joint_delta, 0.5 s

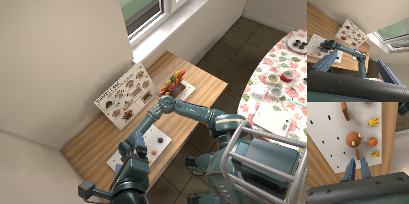R joints 94 23 -99 75 -83 73 0, 563 -79 110, 9 16 -98, -78 63 3, 15. L joints 130 8 -55 44 -67 95 -144, 449 -24 651, 22 -74 -63, -51 -64 57, 110. Torso joints 377. Base. Camera 338 65 1114, 9 -47 -88, -100 -4 -8

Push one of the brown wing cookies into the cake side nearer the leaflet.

R457475487463479463485504 B500500500
